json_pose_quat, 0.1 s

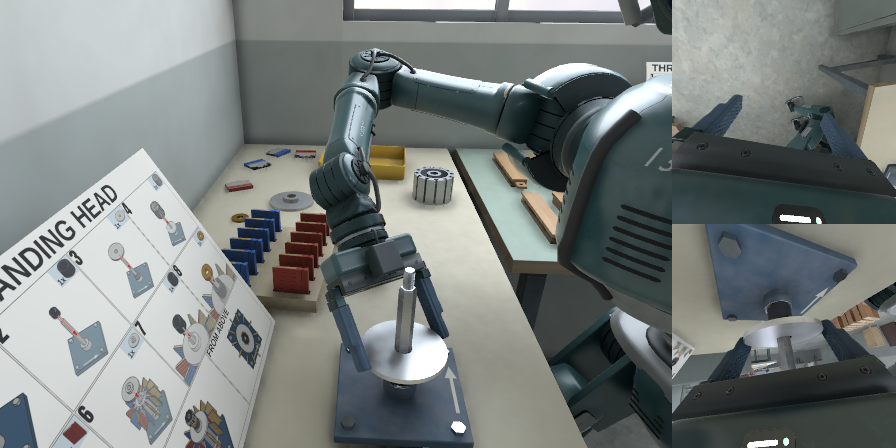R 343 11 75, -27 65 -71, -93 -38 0, 99. L -3 561 175, -1 0 -100, 84 -54 -1, 110. Base. Camera 472 428 449, -11 -88 -45, -99 12 0
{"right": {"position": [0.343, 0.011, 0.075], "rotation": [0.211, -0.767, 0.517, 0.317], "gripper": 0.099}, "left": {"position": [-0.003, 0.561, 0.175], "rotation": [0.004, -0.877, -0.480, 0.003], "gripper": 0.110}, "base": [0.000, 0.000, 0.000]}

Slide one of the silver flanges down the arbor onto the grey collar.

{"right": {"position": [0.342, 0.011, 0.065], "gripper": 0.080}}
